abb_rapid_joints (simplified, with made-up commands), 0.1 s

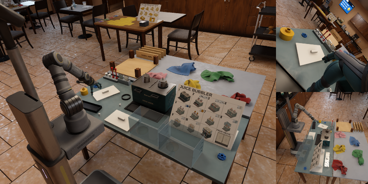R joints -82 29 -46 125 21 3 13, 417 241 143, 0 0 -100, 98 20 0, 81, tips 12 -10 103, 18 89 104, 3 90 105. Torso joints 575. Base. Camera -408 -886 1005, 64 54 -55, 61 -79 -7
MoveAbsJ [-81.5,28.8,-46.1,124.6,21.1,2.6,12.8], v10, fine, tool0;
g_MoveTo 80.6;
Set_thumb [12.4,-10.4,103.0];
Set_index [17.7,89.3,104.1];
Set_middle [3.3,89.8,105.3];
Set_torso [574.6];
Set_base [0.0,0.0,0.0];

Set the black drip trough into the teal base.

MoveAbsJ [-82.1,29.5,-46.0,124.6,21.5,2.3,13.3], v30, fine, tool0;
Set_thumb [12.4,-10.6,103.0];
Set_index [17.6,88.7,104.2];
Set_middle [3.3,90.1,105.2];
Set_base [-0.1,0.2,0.0];
